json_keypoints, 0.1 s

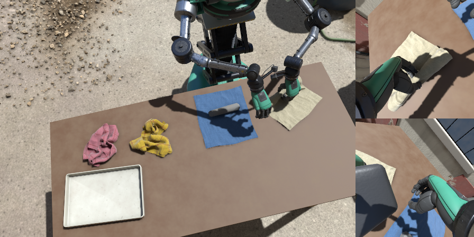R 616 -16 905, 0 0 -100, 97 25 -1, 24, tips 15 27 124, 21 66 125, 4 66 125, -13 67 122, -27 69 109. L 524 138 835, -34 -9 -94, -90 -24 35, 22, tips 17 -28 125, 21 -66 126, 4 -63 125, -13 -59 121, -27 -61 109. Base. Camera 1146 -445 2154, -42 3 -91, 21 97 -7
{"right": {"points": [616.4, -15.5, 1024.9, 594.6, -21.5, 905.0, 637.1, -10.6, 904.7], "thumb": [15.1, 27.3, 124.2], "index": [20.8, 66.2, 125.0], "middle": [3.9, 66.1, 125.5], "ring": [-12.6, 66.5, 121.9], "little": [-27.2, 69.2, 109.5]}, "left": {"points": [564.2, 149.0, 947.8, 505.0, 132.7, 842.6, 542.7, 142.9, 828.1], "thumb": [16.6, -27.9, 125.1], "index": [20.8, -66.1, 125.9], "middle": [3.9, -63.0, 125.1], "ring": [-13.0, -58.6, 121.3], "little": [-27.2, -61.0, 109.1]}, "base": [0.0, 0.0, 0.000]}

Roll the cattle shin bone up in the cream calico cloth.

{"right": {"points": [616.8, -15.3, 1024.5, 594.8, -21.3, 904.7, 637.6, -10.3, 904.4], "thumb": [15.0, 26.6, 124.4], "index": [20.7, 67.0, 124.9], "middle": [3.7, 66.9, 125.6], "ring": [-12.6, 66.6, 121.9], "little": [-27.7, 68.5, 109.8]}, "left": {"points": [552.1, 143.1, 947.8, 506.4, 134.0, 836.4, 531.7, 138.9, 828.8], "thumb": [15.6, -37.9, 122.1], "index": [20.3, -60.4, 124.5], "middle": [4.1, -61.3, 124.0], "ring": [-13.0, -58.4, 121.3], "little": [-27.2, -60.0, 109.1]}, "base": [-0.1, 0.0, 0.000]}
